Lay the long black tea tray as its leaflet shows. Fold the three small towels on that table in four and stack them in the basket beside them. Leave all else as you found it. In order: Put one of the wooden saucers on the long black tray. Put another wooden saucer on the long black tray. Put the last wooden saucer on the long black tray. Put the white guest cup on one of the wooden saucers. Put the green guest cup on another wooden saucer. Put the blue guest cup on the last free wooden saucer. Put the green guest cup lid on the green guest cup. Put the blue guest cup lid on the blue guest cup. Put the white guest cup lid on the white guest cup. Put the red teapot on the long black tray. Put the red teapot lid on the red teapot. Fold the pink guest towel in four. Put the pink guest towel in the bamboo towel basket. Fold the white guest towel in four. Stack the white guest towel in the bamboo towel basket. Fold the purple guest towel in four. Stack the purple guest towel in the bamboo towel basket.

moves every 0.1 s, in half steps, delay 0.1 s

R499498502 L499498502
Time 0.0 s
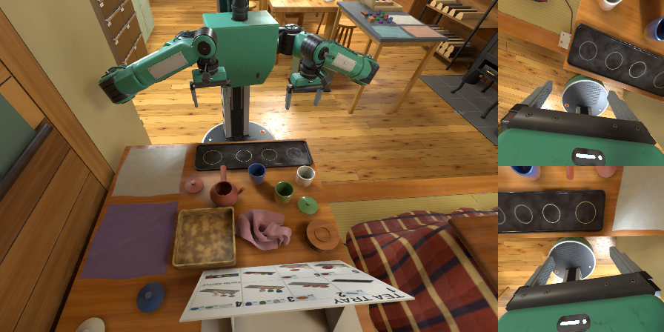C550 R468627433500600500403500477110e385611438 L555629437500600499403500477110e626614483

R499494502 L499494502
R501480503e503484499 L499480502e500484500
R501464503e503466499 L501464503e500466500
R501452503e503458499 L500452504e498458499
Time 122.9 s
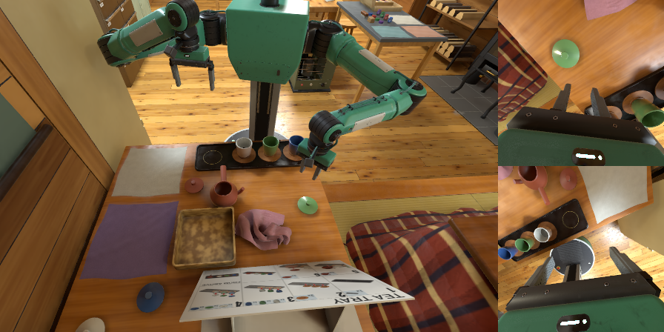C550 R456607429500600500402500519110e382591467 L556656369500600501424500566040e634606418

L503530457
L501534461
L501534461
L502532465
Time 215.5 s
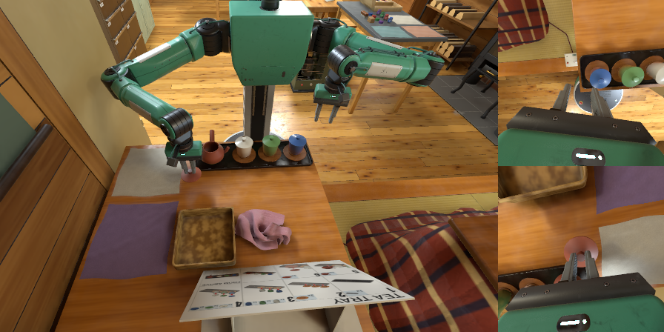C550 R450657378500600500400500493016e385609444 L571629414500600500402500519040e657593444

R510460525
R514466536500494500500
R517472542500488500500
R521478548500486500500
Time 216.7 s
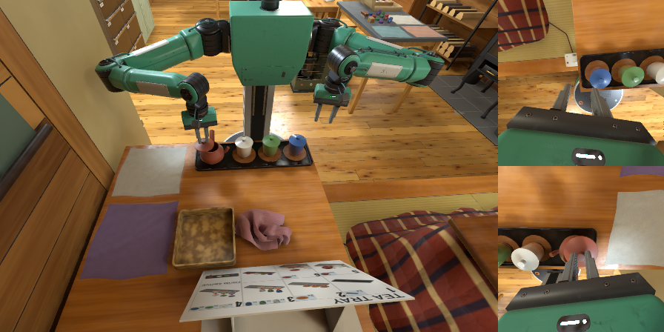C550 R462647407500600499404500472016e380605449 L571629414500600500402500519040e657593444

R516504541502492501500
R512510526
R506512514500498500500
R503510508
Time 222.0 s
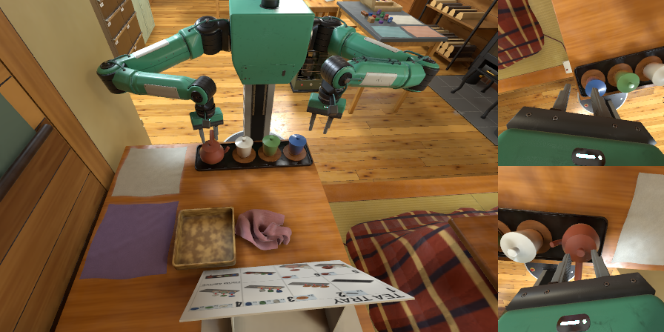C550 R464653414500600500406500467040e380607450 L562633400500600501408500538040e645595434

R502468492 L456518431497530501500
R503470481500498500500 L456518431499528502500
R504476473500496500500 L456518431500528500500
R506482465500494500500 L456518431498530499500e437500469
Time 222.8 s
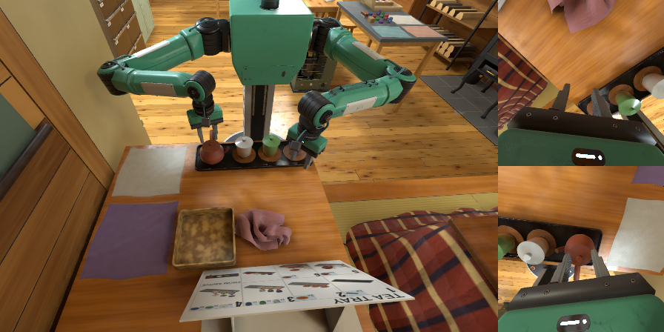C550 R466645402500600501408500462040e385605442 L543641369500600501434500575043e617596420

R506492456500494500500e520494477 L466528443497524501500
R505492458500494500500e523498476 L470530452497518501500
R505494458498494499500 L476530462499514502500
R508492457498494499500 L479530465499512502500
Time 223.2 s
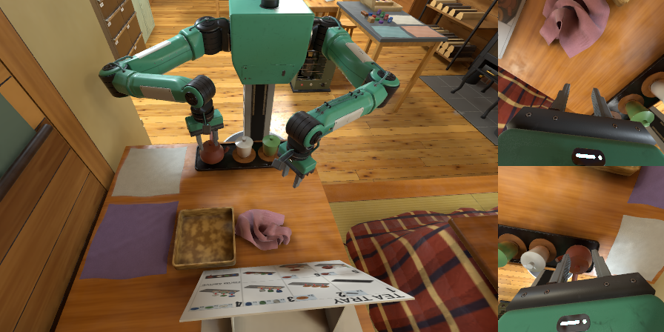C550 R467643392500600501409501458043e389604438 L535648356500600501447500585043e604598417

R508490457499496502500 L481530466498510499500
R506492456499496502500 L482532469498510499500
R505492458498494499500 L482534469497510501500
R505492462498494499500 L485532472497508501500
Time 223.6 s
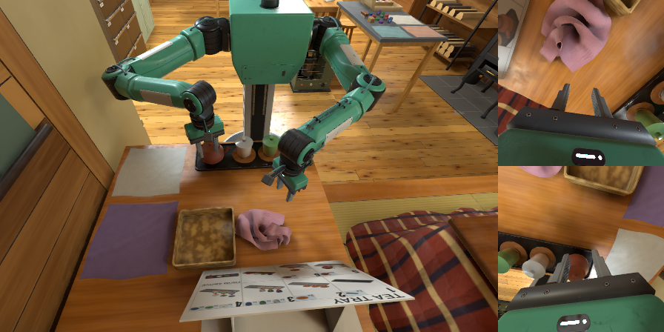C550 R468642382500600501411500454043e394604433 L531655349500600501454499589043e594601416

R505492467500496500503 L486524478500508500500
R504494478 L492516485500506500500
R503496488497498501500 L495510491
R502496496497498501500
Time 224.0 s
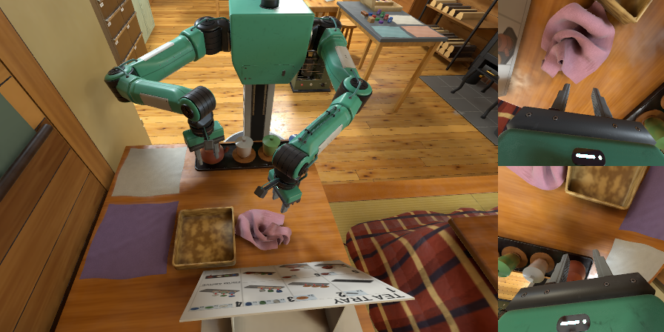C550 R468641375500600501412501452046e397603431 L528661344500600501459499591043e587603416

hold
R504498502 L501498503
hold
hold
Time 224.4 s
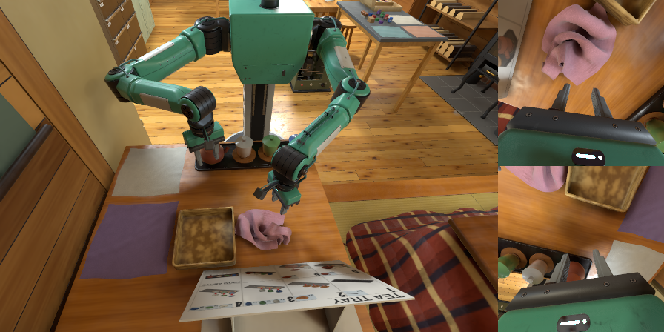C550 R469641375500600500413500451046e397603430 L528661343500600500459500591043e586603416

hold
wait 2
L503498504
L505498503
hold
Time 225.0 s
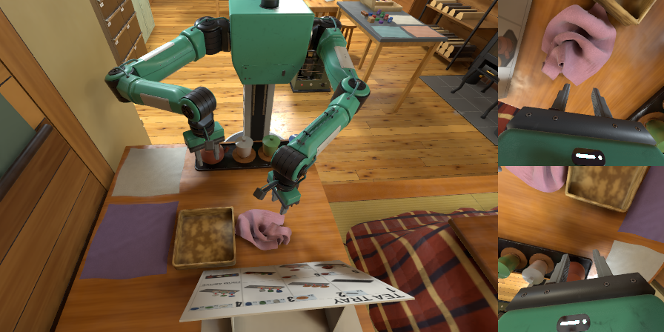C550 R469641375500600500413500451046e397603430 L528661343500600500459500591043e587603416

hold
hold
L501504503
L501510503
L502520501
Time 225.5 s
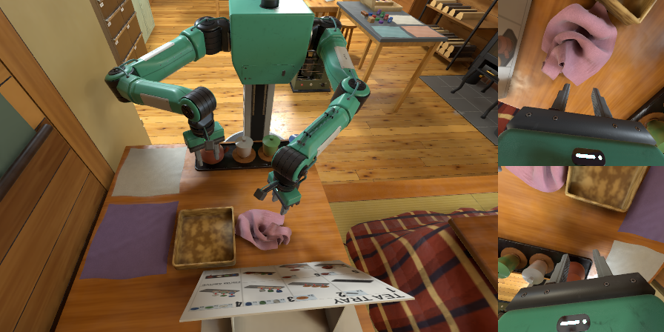C550 R469641375500600500413500451046e397603430 L528662343500600501459500591043e586604416

L503524499499498502500
L503526499
L504526500498498499497
L504528500498496499497
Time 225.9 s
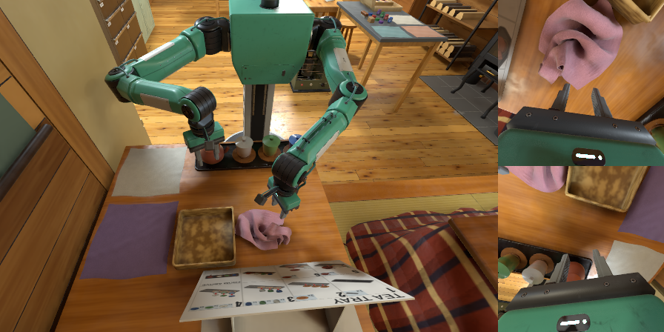C550 R469641375500600500413500451046e397603430 L529669343500600500457500590043e586607416

L503528499
L503528499
L502526501500498500500
L502520501
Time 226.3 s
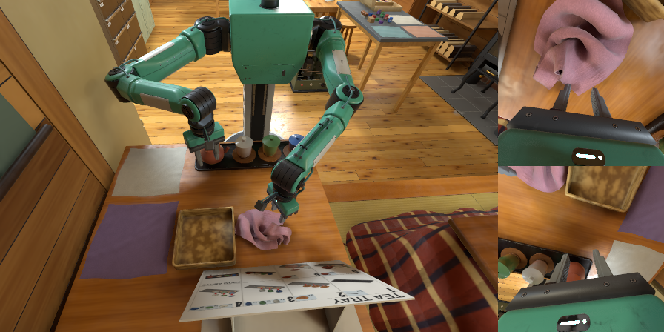C550 R469641375500600500413500451046e397603430 L529675342500600500456500590040e584611417

L502512501
L504506502
hold
L503498504500498500500
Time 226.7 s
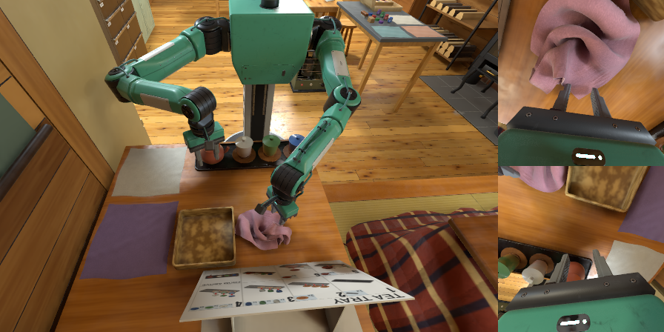C550 R469641375500600500413500451046e397603430 L529677342500600500455500589040e583612417

hold
hold
L501498503
L501500503
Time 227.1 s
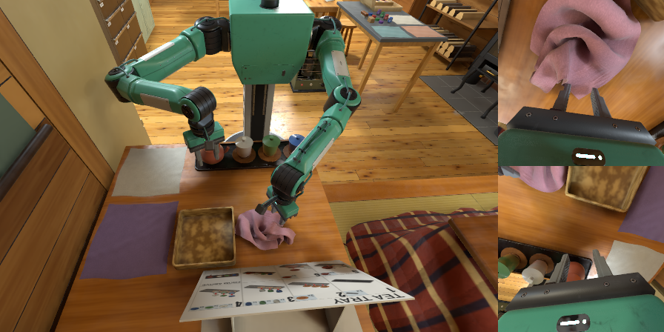C550 R469641375500600500413500451046e397603430 L529677342500600500454500589040e583612417

L502504501
hold
L501502503
hold
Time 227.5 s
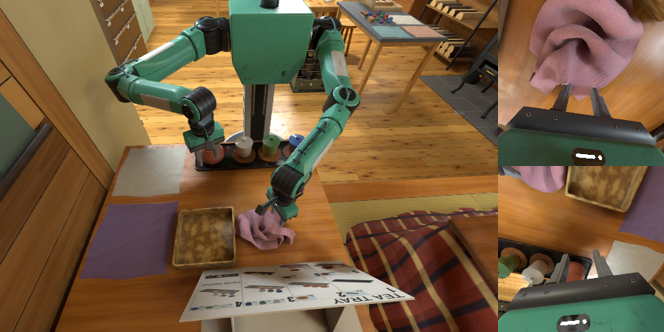C550 R469641375500600500413500451046e397603430 L529678341500600500455500589040e582612417

L503500504
L503500504
L503502504
L501502503
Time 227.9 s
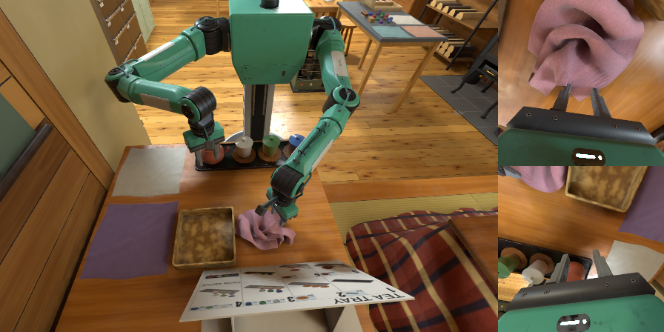C550 R469641375500600500413500451046e397603430 L529679341500600500455500589041e582612417

hold
L501500503
L503500504
L503502504
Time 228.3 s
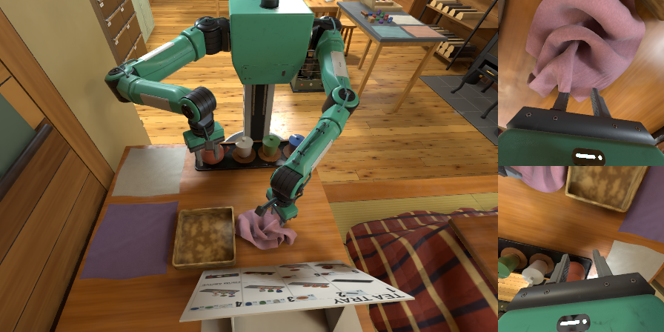C550 R469641375500600500413500451046e397603430 L529680341500600500455500589041e582613417

hold
L503498504
hold
L501498503
L501498503
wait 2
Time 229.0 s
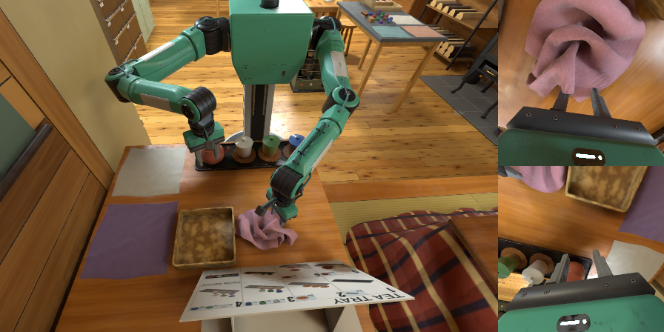C550 R469641375500600500413500451046e397603430 L529680341500600500454500589040e582613417

hold
L501500503
L501502503
hold
L503504504
hold
L501504503499500502494
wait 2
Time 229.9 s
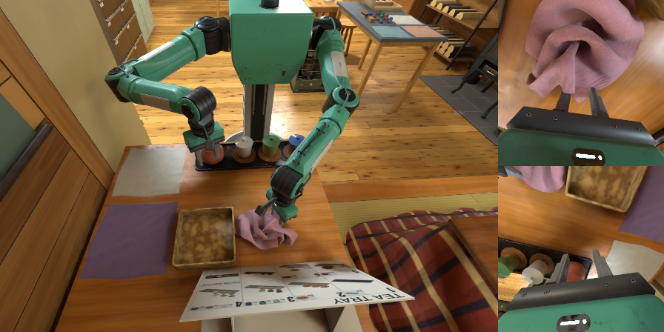C550 R469641375500600500413500451046e397603430 L529680341500600499455500589035e583613417

hold
L503504504500500500494
hold
L503504504500500500494
hold
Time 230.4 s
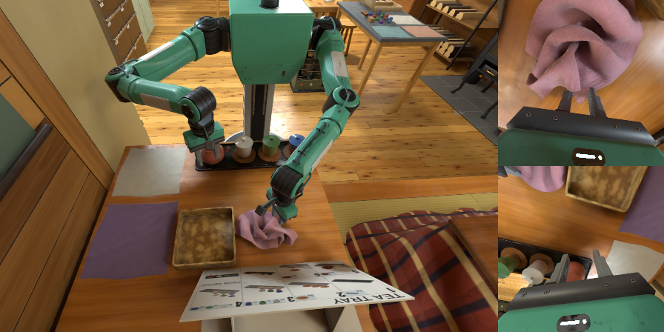C550 R469641375500600500413500451046e397603430 L529680341500600499455501589023e583613417

L503504504500500500494
hold
L501504503500500500494
hold
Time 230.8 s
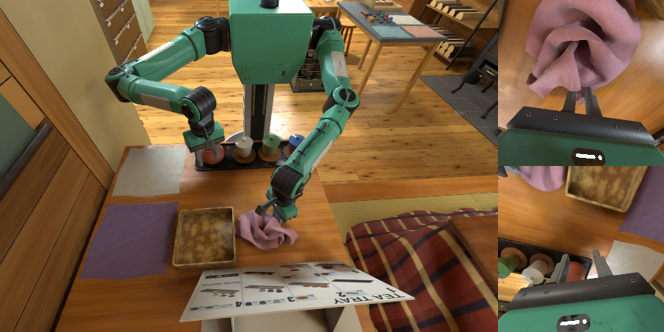C550 R469641375500600500413500451046e397603430 L529680341500600499455501589011e583613417

L503504504500500500497
hold
L503504504500500500497
hold
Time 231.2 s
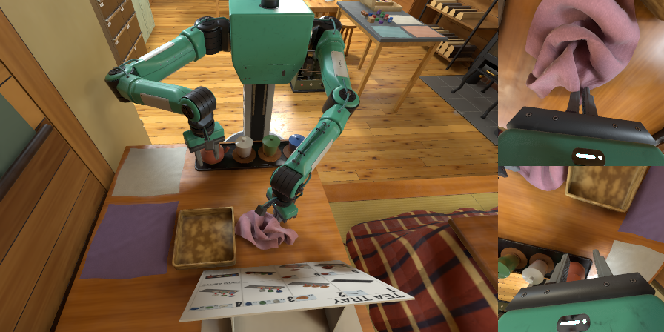C550 R469641375500600500413500451046e397603430 L529680341500600499455501589002e583613417

hold
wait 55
L503496504
L505490504
L506476505
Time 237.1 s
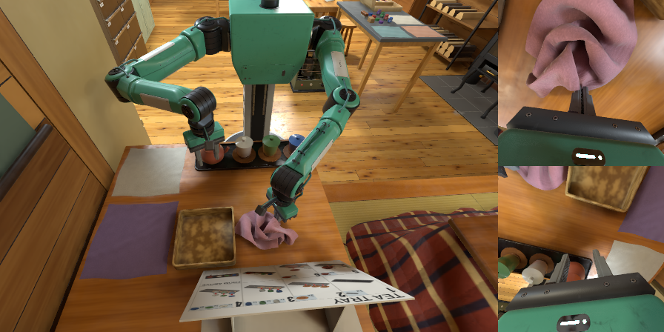C550 R469641374500600500413500451046e397603430 L529679342500600499455501589002e583613417

L508462506502498501500
L507456508
L507456508500498500500
L509454509500498500500
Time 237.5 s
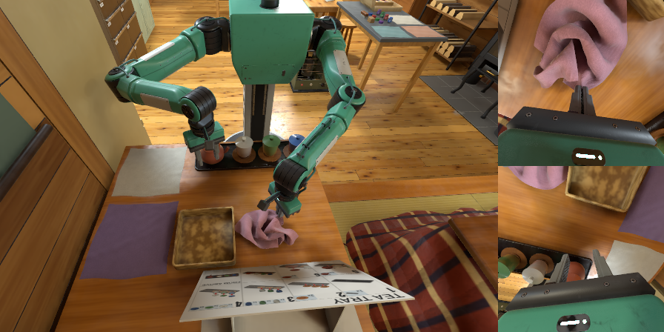C550 R469641375500600500413500451046e397603430 L530671343500600500454500589002e587609417

L512454508
L514456512502498501500
L518458513500496500500
L522460518501496498500
